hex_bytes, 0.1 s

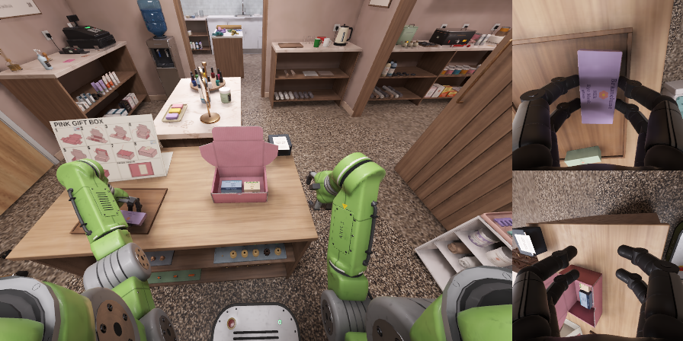R 206 485 352, -1 88 47, 3 47 -88, 52, tips 19 -34 147, 18 34 146, -18 34 146, -18 -35 147. L -497 614 327, 0 100 0, -12 0 -99, 44, tips 18 31 146, 18 -29 146, -18 -29 146, -18 31 146. Base. Camera 659, 0 73 69, 100 0 0

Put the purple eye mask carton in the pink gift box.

8008008008008008009658008008008008008008008008008008008008687C27638037FF871C57800800800800800800800800800800800800800800800
